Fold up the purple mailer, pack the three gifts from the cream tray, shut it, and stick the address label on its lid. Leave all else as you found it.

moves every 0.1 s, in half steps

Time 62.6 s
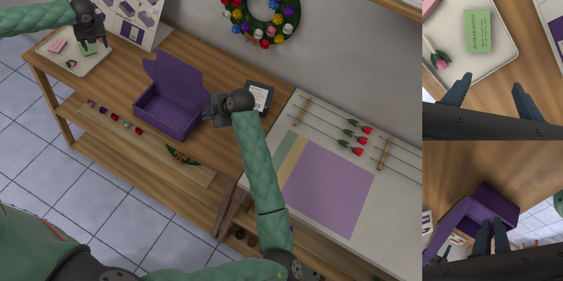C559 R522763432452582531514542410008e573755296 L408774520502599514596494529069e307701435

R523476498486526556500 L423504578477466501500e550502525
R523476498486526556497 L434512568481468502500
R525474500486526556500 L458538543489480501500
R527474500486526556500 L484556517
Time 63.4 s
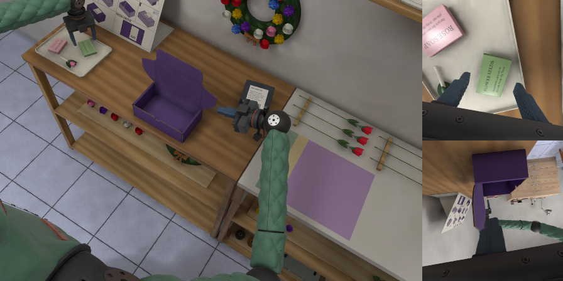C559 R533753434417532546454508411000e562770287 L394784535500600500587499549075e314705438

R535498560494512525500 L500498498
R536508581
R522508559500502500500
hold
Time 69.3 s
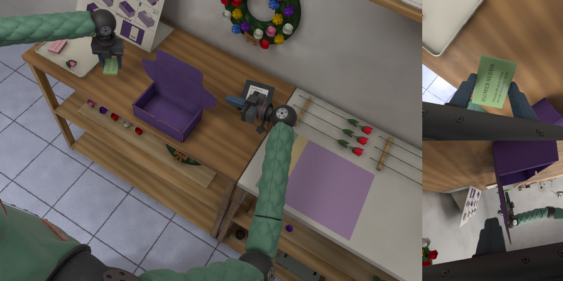C559 R540755447417524550449500414000e559769299 L431774491500600500600500497054e317704439

L586478402500536500500e555504520
L590480403500536500500e565510520
L597488415498530500500e581516522
L605492425498522500500e595518524
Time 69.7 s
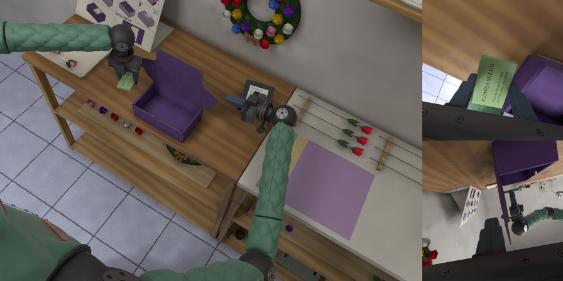C559 R540755447417524550449500414000e559769299 L451771471500600500596500472054e328705442

L611496433500518500500e606520522
L615498434500516500500e613522518
L613500433500516500500e614520514
L613500433500518500500e617520508
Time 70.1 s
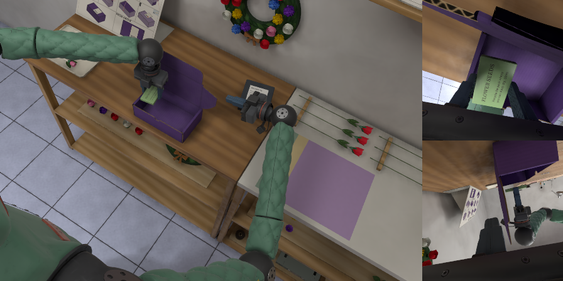C559 R540755447417524550449500414000e559769299 L475771457499600500592501460054e349708446

L610500437500518498500e616518504
L603506441500516498500e612518499
L570532458500510500500e584528492
L541556475500506500500e555536487
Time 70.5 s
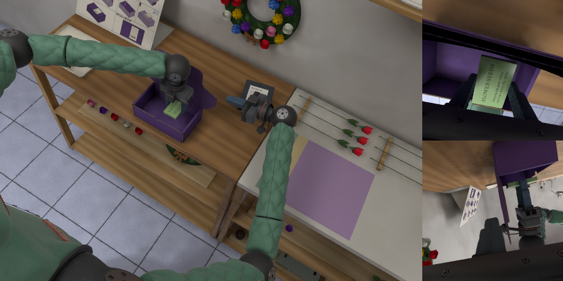C559 R540755447417524550449500414000e559769299 L496774446499600500587501450054e370711446

L513576489e529542484
L501580496e516542485
L496570499
L498544501
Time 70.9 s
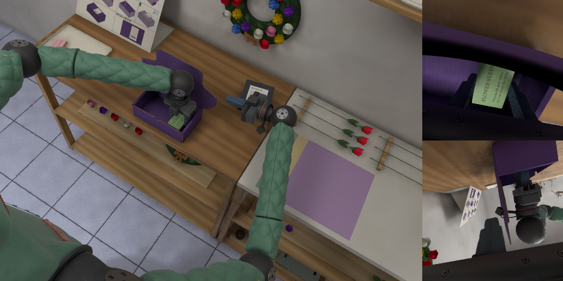C559 R540755447417524550449500414000e559769299 L498791444499600500586501449054e373719444

L498520500
L497506497
hold
hold
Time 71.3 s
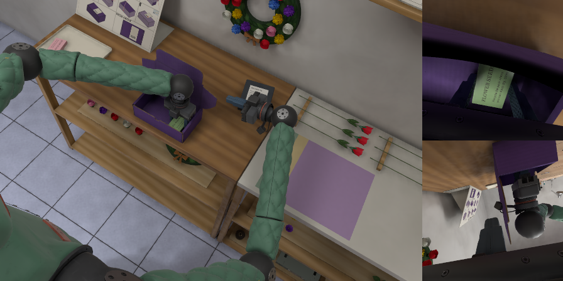C559 R541755447417524550449500414000e559769299 L498794444500600500586500449054e373720443

hold
L498496500
L498496501
L495496503
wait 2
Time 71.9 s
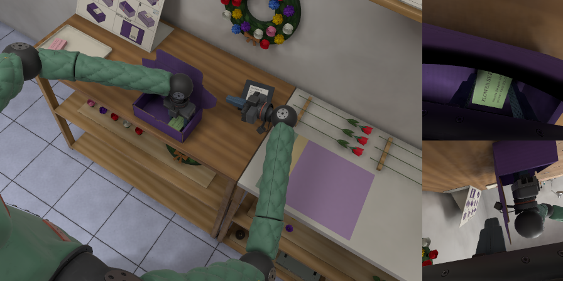C559 R540755447417524550449500414000e559769299 L498794445500600500586500449054e372720443

hold
L499496498500500500510
hold
hold
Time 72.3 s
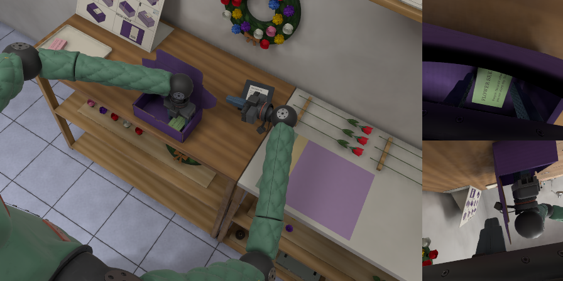C559 R540755447417524550449500414000e559769299 L498794445500600500586500449064e373720443

hold
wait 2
L496468499
L496416499
L484392508e490454516
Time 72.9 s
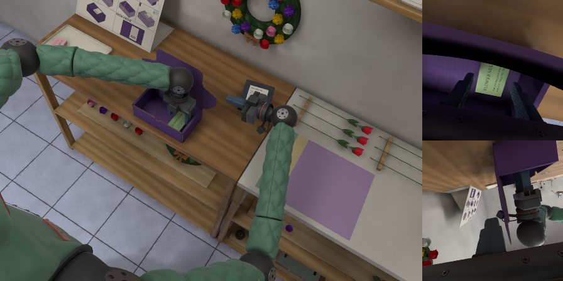C559 R540755447417524550449500414000e559769299 L498783445500600500586500449064e372717444

L460406521500498500500e469454515
L429440536500496500503e440468510
L403472552e417484502
L386492560498496500504e404490497
